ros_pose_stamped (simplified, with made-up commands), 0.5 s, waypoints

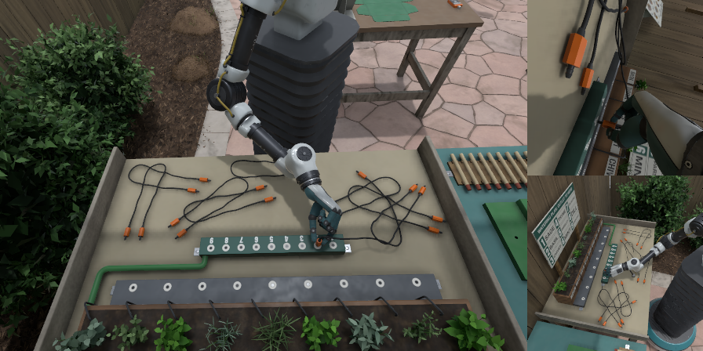R 421 -509 67, 32 -85 -42, 94 32 9, 3, tips 15 34 124, 16 60 126, 6 45 64, -10 43 57, -22 41 52. Base. Camera 500 -787 758, -39 41 -83, 77 64 -4
pose: {position: {x: 0.4206, y: -0.5090, z: 0.0666}, orientation: {x: 0.511, y: 0.669, z: -0.285, w: 0.458}}
gripper: {position: 0.0031}
thumb: {thumb_x: 0.0154, thumb_y: 0.0343, thumb_z: 0.1244}
index: {index_x: 0.0161, index_y: 0.0598, index_z: 0.1256}
middle: {middle_x: 0.0064, middle_y: 0.0448, middle_z: 0.0640}
ring: {ring_x: -0.0102, ring_y: 0.0427, ring_z: 0.0571}
little: {little_x: -0.0217, little_y: 0.0411, little_z: 0.0517}
base: {forward: 0.0000, left: 0.0000, turn_left: 0.000}

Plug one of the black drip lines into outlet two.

pose: {position: {x: 0.4210, y: -0.5084, z: 0.0609}, orientation: {x: 0.511, y: 0.669, z: -0.284, w: 0.459}}
gripper: {position: 0.0002}
thumb: {thumb_x: 0.0169, thumb_y: 0.0404, thumb_z: 0.1228}
index: {index_x: 0.0168, index_y: 0.0531, index_z: 0.1234}
middle: {middle_x: 0.0064, middle_y: 0.0449, middle_z: 0.0642}
ring: {ring_x: -0.0103, ring_y: 0.0427, ring_z: 0.0570}
little: {little_x: -0.0214, little_y: 0.0411, little_z: 0.0519}
base: {forward: 0.0000, left: 0.0001, turn_left: 0.000}
